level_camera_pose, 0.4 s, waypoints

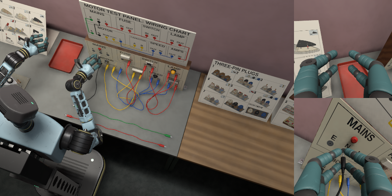R -257 1495 871, 44 23 87, 77 -59 -24, 4, tips 18 -10 131, 19 10 131, -19 11 132, -19 -11 132. L -559 1472 978, 52 29 80, 84 0 -55, 22, tips 19 19 131, 19 -19 131, -19 -19 131, -19 20 131. Base. Camera 1682, 2 92 39, 100 -2 0
R436874468544523587577441476004t500500500i500500500m500500500r500500500 L360868494552529580584500445022t500500500i500500500m500500500r500500500 B500500500

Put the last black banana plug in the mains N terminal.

R436873471544523587577441476004t500501500m500476487r500525487 L360868494552529580584500445023t500500501
